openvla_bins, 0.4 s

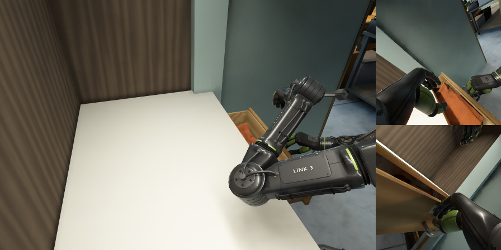R 424 114 1085, -60 48 64, -72 -68 -16, 3, tips 15 38 125, 21 56 125, 4 56 126, -13 57 122, -27 58 110. L 352 -45 884, 3 64 77, -7 77 -64, 46, tips 15 -16 124, 21 -77 126, 4 -77 125, -13 -78 121, -28 -79 109. Base. Camera 800, -1 -81 -59

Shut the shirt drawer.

91 134 121 130 121 129 14 128 128 128 128 128 128 128 128 128 128 128 128 128 128 128 128 128 128 128 128 128 123 128 128 128 128 128 128 128 128 128 128 128 128 128 128 128 128 128 128
